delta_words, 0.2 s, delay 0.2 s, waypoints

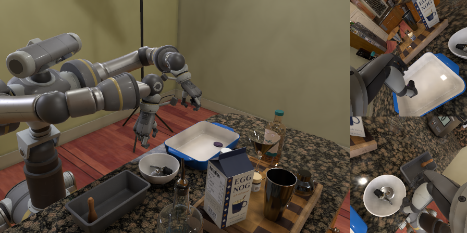R -64 547 902, 14 94 31, -40 34 -85, 20, tips 13 17 91, 14 62 91, 5 37 62, -8 34 55, -18 33 50. L 80 516 1114, 0 100 0, -76 0 66, 19, tips 13 -18 90, 14 -61 92, 5 -37 62, -8 -33 55, -18 -33 50. Camera 718, 2 44 90, 100 -3 0

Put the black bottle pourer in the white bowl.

done
